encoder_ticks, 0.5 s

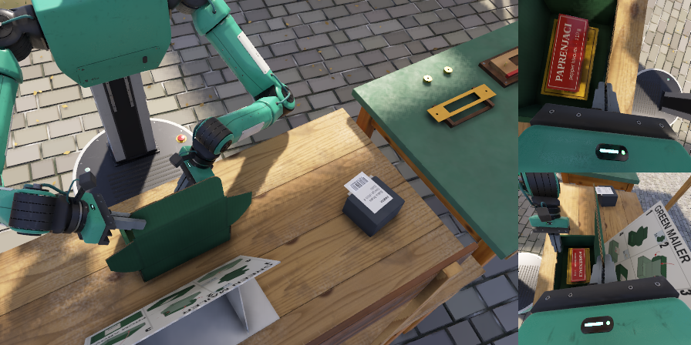R joints 63 28 -32 86 -89 86 -58, 688 -111 1052, 13 80 -59, 95 7 31, 3. L joints 45 25 -45 111 -112 92 -22, 530 23 854, 3 -51 -86, -100 -8 1, 3. Torso joints 550. Camera 1195 -130 1935, -49 29 -83, 44 90 5
2759,2361,1689,3028,1041,3027,1384,3,2563,2329,1535,3308,777,3092,1801,3,550

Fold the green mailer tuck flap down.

2659,2391,1730,3154,952,2881,1237,3,2563,2329,1535,3305,779,3091,1796,3,550
